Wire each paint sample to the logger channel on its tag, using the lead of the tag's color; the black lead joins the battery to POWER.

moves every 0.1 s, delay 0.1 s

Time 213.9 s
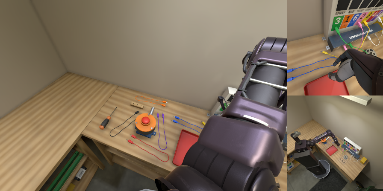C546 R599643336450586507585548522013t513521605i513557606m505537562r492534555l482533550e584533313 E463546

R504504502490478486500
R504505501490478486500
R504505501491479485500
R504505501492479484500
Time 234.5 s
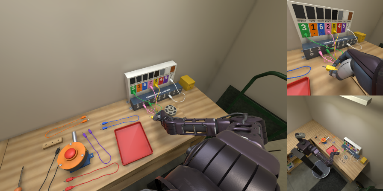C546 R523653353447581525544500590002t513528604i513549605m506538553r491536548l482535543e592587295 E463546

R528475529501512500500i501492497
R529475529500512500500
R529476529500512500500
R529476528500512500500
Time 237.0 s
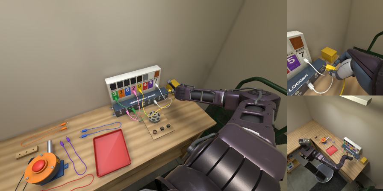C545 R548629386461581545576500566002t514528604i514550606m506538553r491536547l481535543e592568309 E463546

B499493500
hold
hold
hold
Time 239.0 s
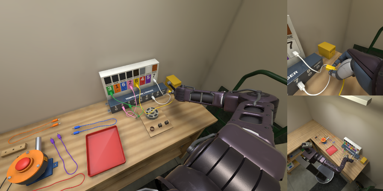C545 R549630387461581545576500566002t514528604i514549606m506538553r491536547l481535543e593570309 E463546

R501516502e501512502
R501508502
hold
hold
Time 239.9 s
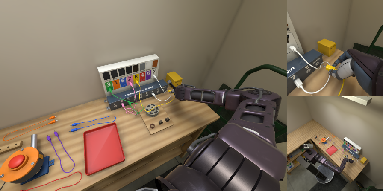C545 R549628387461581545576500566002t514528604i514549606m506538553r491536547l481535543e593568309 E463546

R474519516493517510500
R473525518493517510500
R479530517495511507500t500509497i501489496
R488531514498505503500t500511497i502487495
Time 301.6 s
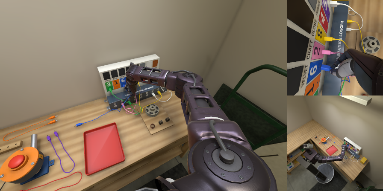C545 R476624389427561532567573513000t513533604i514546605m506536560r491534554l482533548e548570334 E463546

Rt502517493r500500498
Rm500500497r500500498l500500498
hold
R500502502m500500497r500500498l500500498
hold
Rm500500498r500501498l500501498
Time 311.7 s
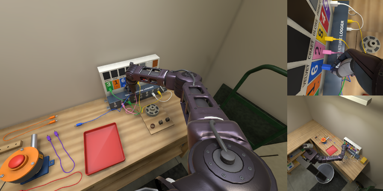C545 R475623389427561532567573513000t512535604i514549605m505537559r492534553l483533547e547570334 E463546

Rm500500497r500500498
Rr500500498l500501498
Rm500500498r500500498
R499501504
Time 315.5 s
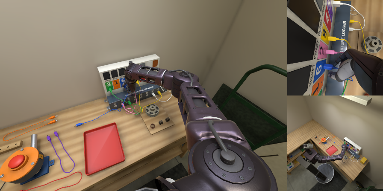C545 R474623391427561532567573513012t513522604i513557605m505536561r492534552l482534547e545570334 E463546

Rm500500501r500500502l500500501
Ri500499500r500500502l500500501
Rl500500501
R506498498r500500501
R514490494500499500500e512489501
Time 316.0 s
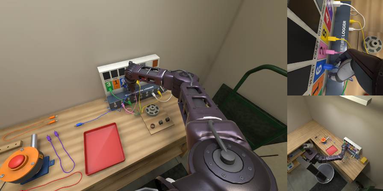C545 R474623391427561532567573513013t513521604i513558605m505536562r492534555l482534549e545570334 E463546

R515487484500495498500l501499501e518486500
R507489471501487494500
R496494462502481492500
R488498458502477490500
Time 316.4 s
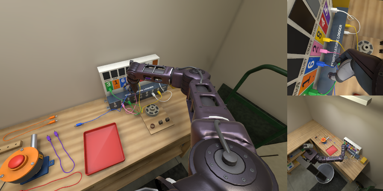C545 R478618382427564524569569522013t513521604i513558605m505536562r492534555l482533550e553566334 E463546

R484501457503476490500
R483502459504476490500
R481503463505475491500e478496505
R477504468506475492500e469491507
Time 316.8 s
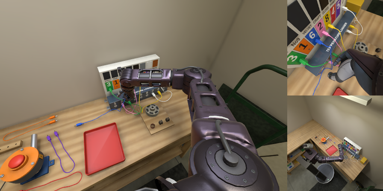C545 R471618364432574504566557549013t513521604i513558605m505536562r492534555l482533550e554565334 E463546

R474506475507476492500e464491507
R472508481507476492500e461497505
R470509485508476493500e459501503
R469509486508475494500e457500502
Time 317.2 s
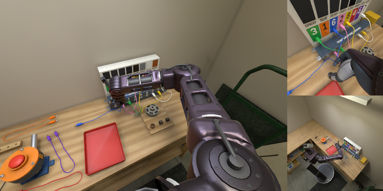C545 R460621353443581490550544575013t513521604i513558605m505536562r492534555l482533550e545563336 E463546

R469509486509475495500
R470509487510476495500
R469513488510476496500
R467517491510476497500
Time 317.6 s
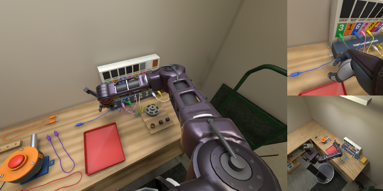C545 R447624347455588483523529593013t513521604i513558605m505536562r492534555l482533550e533563336 E463546

R464522494510476499500
R462526497511477500500
R461529499511476500500
R461531501511476501500
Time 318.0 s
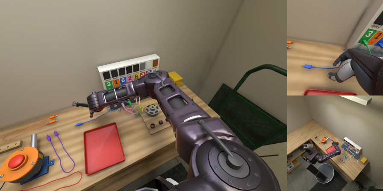C545 R432634345463591482489515598013t513521604i513558605m505536562r492534555l482533550e521568334 E463546

R466528501510479502500
R473523501508483503500
R483515501505489503500
R493508501503495502500
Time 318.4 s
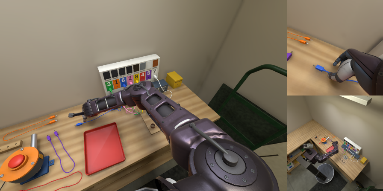C545 R418644345466593484462502592013t513521604i513558605m505536562r492534555l482533550e509575328 E463546

hold
R502501500500500500500
R502500500
hold
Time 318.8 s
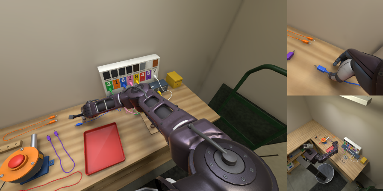C545 R417645345466593484459500591013t513521604i513558605m505536562r492534555l482533550e506577326 E463546

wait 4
R502500500
hold
hold
R497507497
R492513494
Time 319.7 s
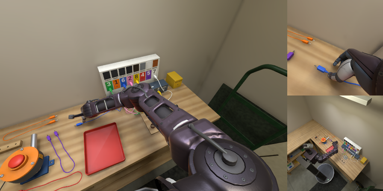C545 R417645345466593485459500591013t513521604i513558605m505536562r492534555l482533550e507577326 E463546

R490515493
R491514494
R493512495
R494510495
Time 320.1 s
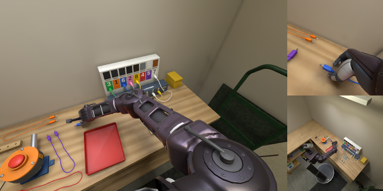C545 R412651343466593484459501591013t513521604i513558605m505536562r492534555l482533550e502581322 E463546

R497506497
hold
R502501500
hold
Rt499500500
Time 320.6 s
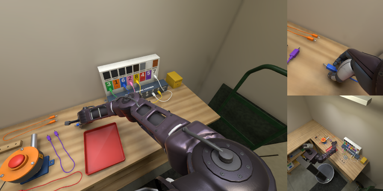C545 R411653342466593484459500591013t513521604i513558605m505536562r492534555l482533550e499583320 E463546

Rt499504500i499496500
hold
Rt500505500i500496500
Rt500504500i501495500
Rt500505500
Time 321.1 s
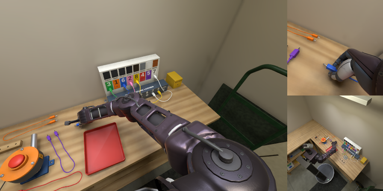C545 R411653342466593484459500591008t513524605i513554605m505536562r492534555l482533550e499583320 E463546

Rt499505500i500495500
Rt499505500i500495500
Rt499503499i500498499
Rt500507498i501494498m500500499r500500499
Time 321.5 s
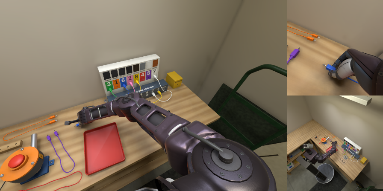C545 R411652342466593484459500591003t513527605i513550606m505537562r492534555l482533550e499583320 E463546

Rt500512496i502490496m500500497r500500497l500500498
Rt500513496i502489496
Rt500514496i502488496m500500497l501500498
Rm500500497r500500498l501501498
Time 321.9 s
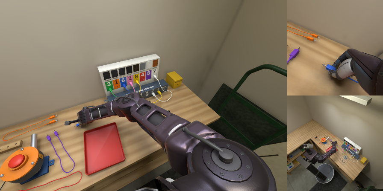C545 R411653342466593484459500591002t513528605i514549605m506537560r492534553l482533548e499583320 E463546

Rr500500498
Rm500500497r500500498l500500498
R502499500t500515494i502486494r500500498l500500498
R504488500t501519492i503482492m500500498r500500498e493489500
R507474499500501501500t502517493i503484493m500500498r500500498l500500498e500481508
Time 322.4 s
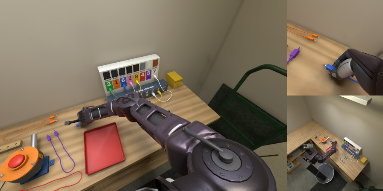C545 R411652342466593484459500591001t513529605i513549605m506537556r492534550l482533545e499582320 E463546

R518465496500502501500t501511496i501490496m500500498r500501498l500501498e512477517
R529462492500502500500t501509497m500501498e521477520
R536461490500502500500t502512496i502488496e524477519
R539462490500503500500t502514495i502486495r500501499l500501500e524476516
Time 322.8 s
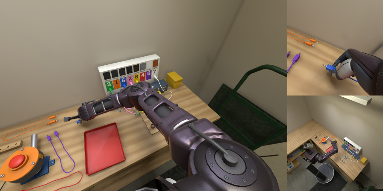C545 R417640340465593485461500592002t513529604i513549605m506537553r492535548l482534543e508574328 E463546

R540463489499503500500t502516494i503485494
R540464489499503500500t502518494i503483493
R541465492499503499500t503519493i504481492r499501499
R544467495499505499500
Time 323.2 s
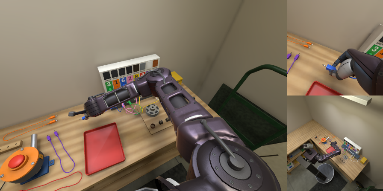C545 R432624336464592487466500594002t513529604i514549605m506538553r492535547l482535543e524565335 E463546

R547472501499507499500e523481504
R550479507498509500500e525482502
R551488514498511500500
R551495520498513499500
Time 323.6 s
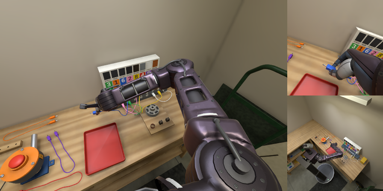C545 R451612336464593489475501597001t513529604i513549605m506538553r491536547l482535543e541558337 E463546

R551499524498515499500
R551501525498515500500
R550502524498514500500t501514495i502487495e524496493
R550502524498514499500t501509497i502491497e521492493
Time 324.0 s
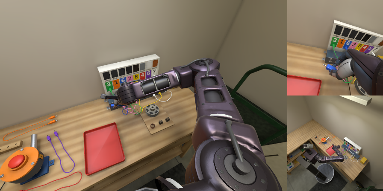C545 R471610344462592495495504600001t513529604i513549605m506538553r491536547l482535543e560557334 E463546

R550502525498516500500
R548504526498517500500
R545509528498520500500i501491497
R541515529498523500500
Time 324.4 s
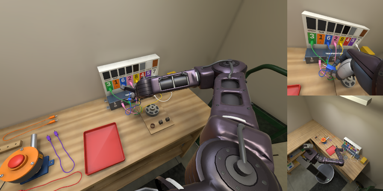C545 R491610355461592501517506598002t513528604i514549605m506538553r491536547l482535543e574555327 E463546

R533521528497525501500
R525524527497526501500
R521526526497527501500t502511497i502489496e478505512
R520526526498527501500t502513496i502487495
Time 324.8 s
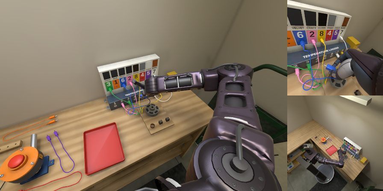C545 R505618366462592510549511586002t513528604i513549605m506538553r491536547l482535543e576557326 E463546

R520526526498527502500t502515495i502485494
R519527525498526502500t502517494i503484493
R517529524498524502500t502519493i503482492
R514531523499521502500i503481492
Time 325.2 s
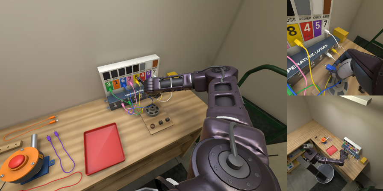C545 R513628377466592521578515561002t514529604i514549605m506538553r491536547l482535543e570561329 E463546

R506532520500513501500i499481491
R500531515500506500500t506518493i496481491
R497526512t508518493i500481492e478509505
R497520509e482505504
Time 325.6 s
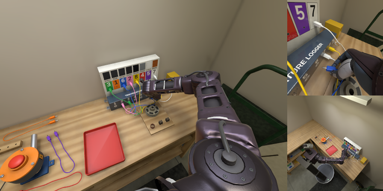C545 R516641385470591527588517544001t511529604i514548605m506538553r491536547l482535543e561568331 E463546

R498512506
Rt504514495i499486494
Rt504509497i498491496
hold
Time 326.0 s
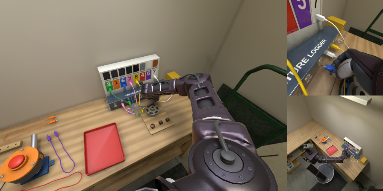C545 R515646387470591527589516543001t514529604i516549606m506538553r491536547l482535543e557570332 E463546

Rt501509498
Ri501491497
hold
hold
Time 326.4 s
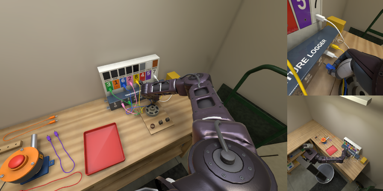C545 R515646387470591527589516543002t517528605i513549605m506538553r491536547l482535543e557570332 E463546

Rt499509497
hold
R500503502
hold
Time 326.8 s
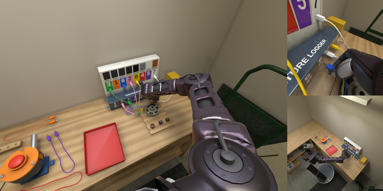C545 R515646387470591527589516543002t516529605i513549605m506538553r491536547l482535543e557570332 E463546

hold
hold
R501503501501497501500t498509497
R501503500503493502500
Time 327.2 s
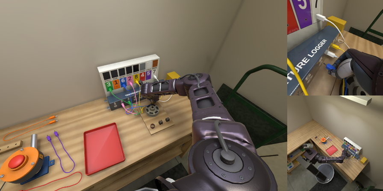C545 R515646388470591527588516544002t516529605i513549605m506538553r491536547l482535543e557570332 E463546

R501503500504492502500
R501502500504492502500
R501502501503495502500
hold
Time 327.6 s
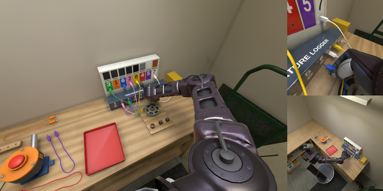C545 R515646387464589528583516554002t514528605i513549605m506538553r491536547l482535543e560570331 E463546

hold
hold
hold
R501502502501502501500
R501501503502504501500
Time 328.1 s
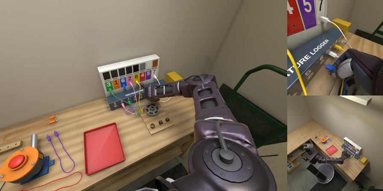C545 R515646387463588529582516554002t514528605i513549605m506538553r491536547l482535543e561570331 E463546

R500501504
R500502504
R499502504
R499502504
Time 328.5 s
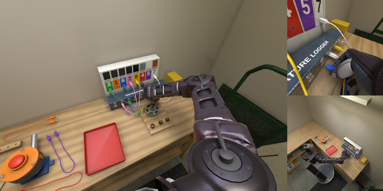C545 R515646389464588532584516552002t514528605i513549605m506538553r491536547l482535543e560570331 E463546

R499502504
hold
R500502502
R500502502
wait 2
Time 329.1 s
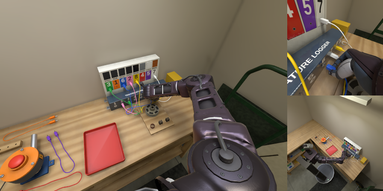C545 R514646390464588532584516552002t514529605i513550605m506538553r491536547l482535543e559571331 E463546

R497502506t499510497i502488496
R493502510t500516494i503483493r500500501
R492502510t501518493i503481492
R493502508t504522491i505477489
Rt505524489i503473486r500500499
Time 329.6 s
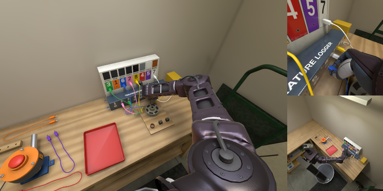C545 R512646392464588532584516552002t511529604i516550606m506538553r491536547l482535543e556571332 E463546

R495502504t507527487i501470483
Rt507530485i506468481
Rt506533482i508466478
Rt506532482
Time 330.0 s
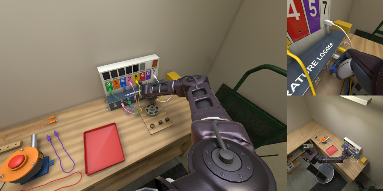C545 R512646393464588532584515552001t513530604i513550605m506538553r491536547l482535543e555572332 E463546

Ri508466479
hold
hold
hold
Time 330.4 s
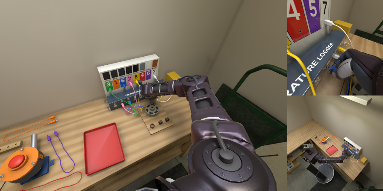C545 R512646393464588532584516552000t515531604i513550605m506538553r491536547l482535543e555572332 E463546

Rt502531483
hold
hold
hold
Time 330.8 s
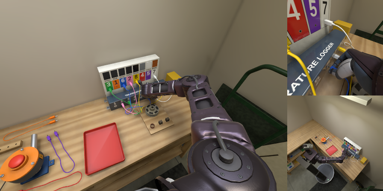C545 R512646393464588532584516552000t515531604i513550605m506538553r491536547l482535543e555572332 E463546

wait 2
R499503503
R500503502
hold
R501503501
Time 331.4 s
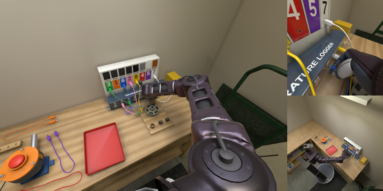C545 R512646393464588532584516552000t515531604i513550605m506538553r491536547l482535543e555572332 E463546

hold
Rt501531483i508466478
hold
hold
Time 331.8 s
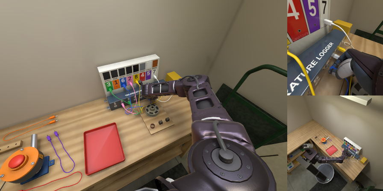C545 R512646393464588532584516552000t515531604i513550605m506538553r491536547l482535543e556572332 E463546

hold
hold
hold
hold
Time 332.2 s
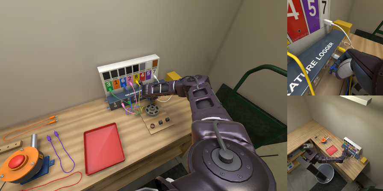C545 R512646393464588532584516552000t514531604i513550605m506538553r491536547l482535543e556571332 E463546

hold
hold
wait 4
Rt501530484
hold
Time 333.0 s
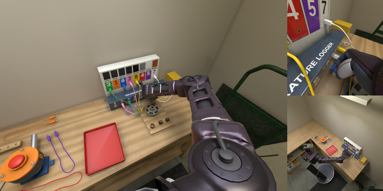C545 R512646393464588532584516552000t514531604i513550605m506538553r491536547l482535543e556571332 E463546

hold
hold
Rt503534480i509462473
R499502502t503536478i509460470
R499502503t503536477i510460469
